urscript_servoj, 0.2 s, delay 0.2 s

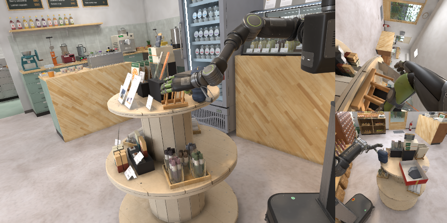R joints 105 -6 42 66 50 73 -116, 657 -25 959, 34 -77 -54, 94 25 24, 83, tips 16 -16 107, 25 114 101, 7 117 106, -11 113 105, -31 106 84. Torso joints 786. Camera 531 968 1230, 16 -93 -34, -98 -13 -12
servoj([1.8411, -0.1003, 0.7330, 1.1499, 0.8710, 1.2715, -2.0234])
rq_move(0)
set_thumb([0.016, -0.016, 0.107])
set_index([0.025, 0.114, 0.101])
set_middle([0.007, 0.117, 0.106])
set_ring([-0.011, 0.113, 0.105])
set_little([-0.031, 0.106, 0.084])
set_torso([0.786])

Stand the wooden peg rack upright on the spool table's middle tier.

servoj([1.8030, -0.0587, 0.6836, 1.1342, 0.8282, 1.2133, -1.9888])
set_thumb([0.016, -0.010, 0.109])
set_index([0.025, 0.109, 0.105])
set_middle([0.007, 0.111, 0.109])
set_ring([-0.011, 0.110, 0.106])
set_little([-0.030, 0.105, 0.086])
